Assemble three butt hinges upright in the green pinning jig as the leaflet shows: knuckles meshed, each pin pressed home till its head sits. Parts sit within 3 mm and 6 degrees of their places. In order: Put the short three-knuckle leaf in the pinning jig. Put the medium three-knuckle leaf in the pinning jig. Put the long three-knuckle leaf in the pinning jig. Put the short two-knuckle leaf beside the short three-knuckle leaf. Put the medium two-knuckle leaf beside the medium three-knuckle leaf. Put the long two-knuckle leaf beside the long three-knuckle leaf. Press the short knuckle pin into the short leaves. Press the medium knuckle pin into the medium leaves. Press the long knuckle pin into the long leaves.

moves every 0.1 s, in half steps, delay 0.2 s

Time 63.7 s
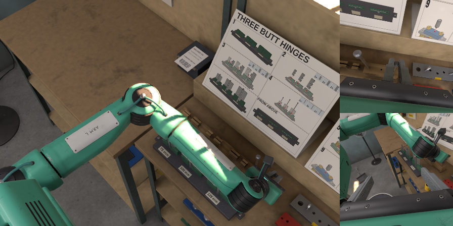C556 R530731294460538584591504542110e535787200 L569781375557563553568501426011e469721404

L482426487
L465424476
L441430480
L420440496
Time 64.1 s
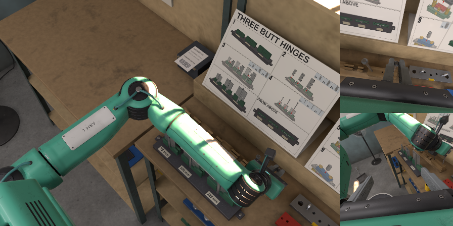C556 R530731294460538584591504542110e535787200 L568768374557563553568501426011e468715405

L407458527e441468552
L404476556e424476564
L406484570e413486568
L406486573e404490566
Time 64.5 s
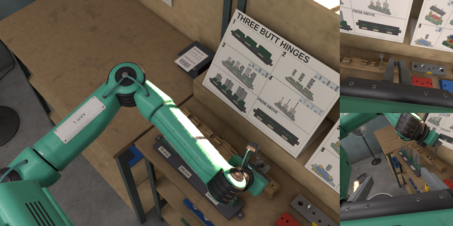C556 R529731294460537584591504542110e535787201 L553756373557562553568501426011e459707412

L406486570e401494560
L405488567e394494555
L405486567e388494550
L404488563e386498543
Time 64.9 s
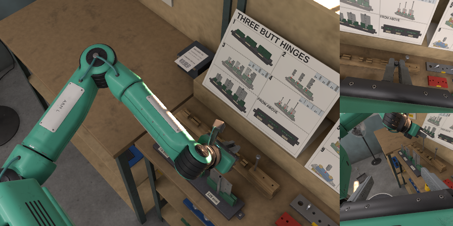C556 R529731294460538584591504542110e535787200 L533753388557563553568501426011e439704426

L405492536
L412498505
L435502485
L458504478
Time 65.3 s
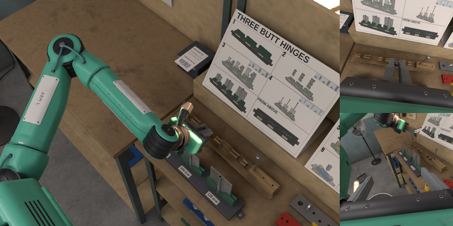C556 R529730294460538584591504542110e534787200 L513750400557563553568501426011e416703435

L482502485
L494500495
hold
hold
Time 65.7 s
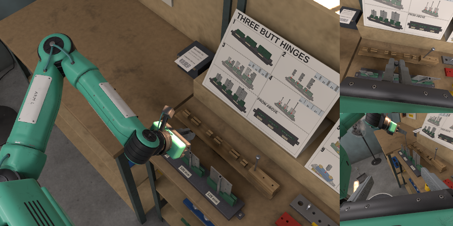C556 R529731294460538584591504542110e535787200 L504751396557563553568501426011e411704436

L498508499
L498518499
L498520499e504508501
L498518499e506506499
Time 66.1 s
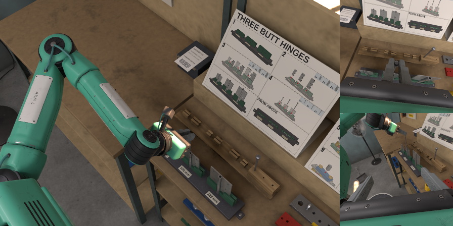C556 R529730294460538584591504542110e535787200 L504752396556563553568501427011e412704436

L498526499e507514501
L497538500e506522502
L497544500
L497548500
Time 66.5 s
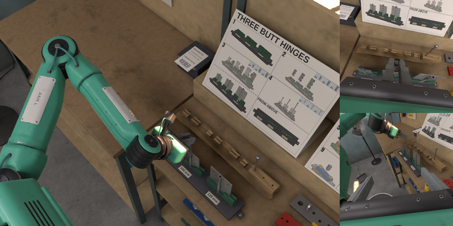C556 R529730294460538584591504542110e534787200 L504758396556563553568501427011e413707436

L497550500
L497550500
L497554500e511526499
L497560500
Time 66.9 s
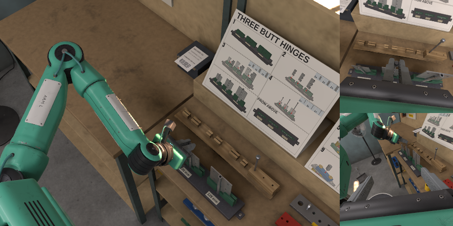C556 R529730294460538584591504542110e535787200 L504767396557562553568501427011e414713437

L497552500
L497542500
L497532500
L497526500
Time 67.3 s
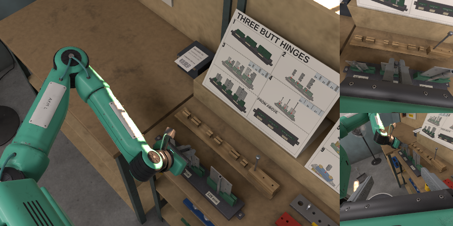C556 R529731294460538584591504542110e534787200 L504777396557562554568501426011e416718437

L497518500
hold
L497508500
L497500500
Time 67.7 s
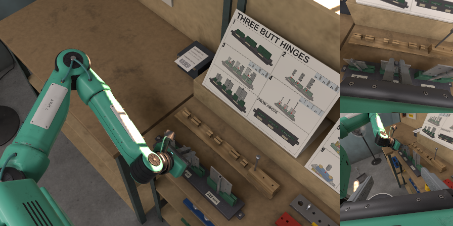C556 R529730294460538584591504542110e534787200 L504779396558561554568501426011e416721437

L497494500
L497490500
hold
hold
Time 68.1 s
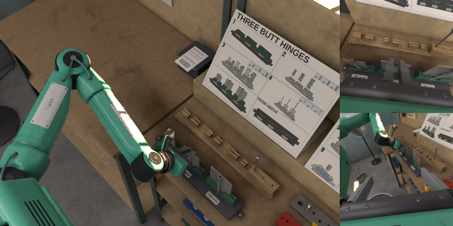C556 R530731294460538584591504542110e534787200 L504779396557563553568501426011e416720437

hold
L497496500
hold
L497502500
L497506500
L497506500
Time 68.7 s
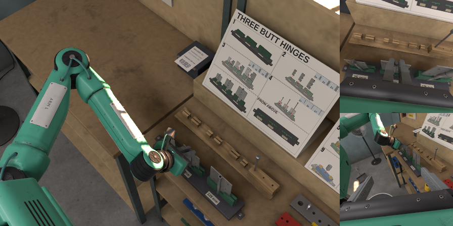C556 R529730294460538584591504542110e534787200 L504778396557563553568501426011e416720437

L497502500500500500512
hold
hold
hold
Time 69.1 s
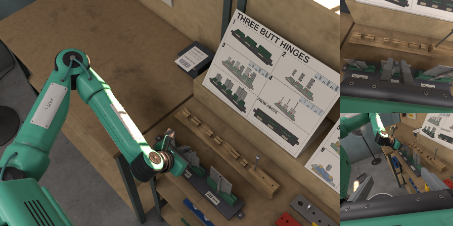C556 R529730294460538584591504542110e534787200 L504779396557563553568501426023e416720437

L498496499
L498478499e501482498
L501462498e503472497
L528458500e519472493
L558464499
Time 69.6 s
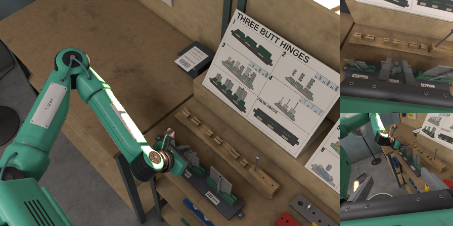C556 R529731294460538584591504542110e534787200 L504778396557563553568501426023e416719437

L583474491
L593482479501500498500
L595484464e589494465
L590486455e590492458
